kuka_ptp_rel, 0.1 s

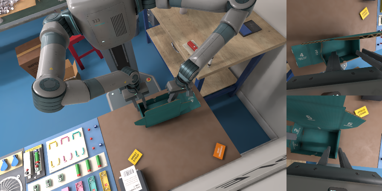R joints 101 11 -121 124 69 -64 120, 474 -5 95, 22 2 -98, -4 -100 -2, 34. L joints 99 46 -119 119 92 -49 67, 513 157 113, -1 -33 -94, -3 -94 33, 0. Torso joints 740. Base. Camera 890 -39 999, -47 7 -88, 36 92 -12

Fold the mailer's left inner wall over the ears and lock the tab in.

R: PTP_REL {A1 -2.11, A2 1.58, A3 1.06, A4 -2.23, A5 1.07, A6 4.40, A7 -3.81}
R: GRIP(6.3)
L: PTP_REL {A1 0.58, A2 2.08, A3 -0.79, A4 -0.14, A5 -0.91, A6 -2.16, A7 -1.61}
L: GRIP(0.9)
